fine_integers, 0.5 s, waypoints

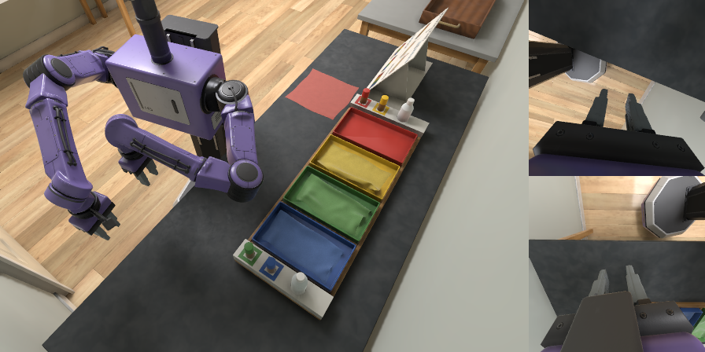R 542 66 997, 0 0 -100, -100 3 0, 34. L 350 70 997, 0 0 -100, 100 -2 0, 33. Base. Camera 714 628 1800, -51 -23 -83, -38 93 -3
54196,6577,99654,-21893,22494,-40,3369,34985,7044,99713,22466,21952,19,3349,0,0,0

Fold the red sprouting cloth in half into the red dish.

54221,6802,99646,-21904,22505,-58,3369,35037,7228,99686,22459,21947,-1,3349,-1760,93,-1053
